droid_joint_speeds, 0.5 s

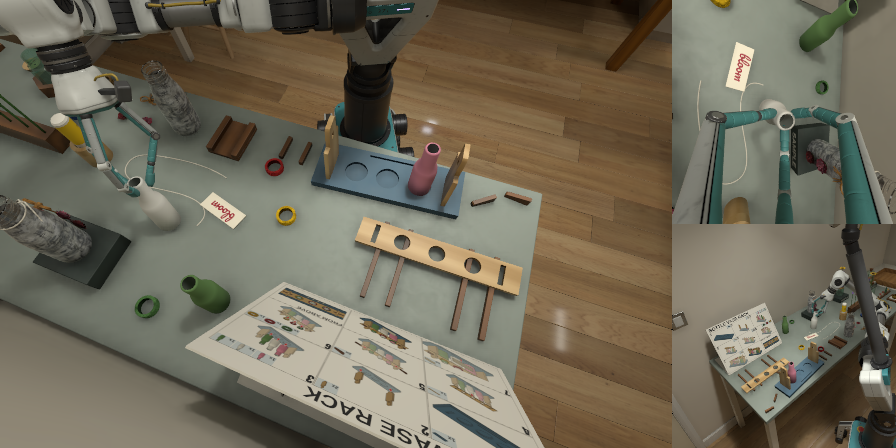R joints 142 97 -85 103 -85 97 -121, 532 -506 127, 46 6 -88, 56 -80 24, 23, tips 0 -18 197, 15 9 198, -15 10 198. Torso joints 106. Base. Camera 877 -156 656, -41 1 -91, 7 100 -2

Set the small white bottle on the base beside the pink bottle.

[0.04, -0.11, 0.10, -0.06, 0.03, 0.14, 0.05, 0.95, 0.000, -0.002, 0.001, 0.002, 0.001, 0.003, -0.003, 0.001, 0.002, 0.000, 0.000, 0.000, 0.000]
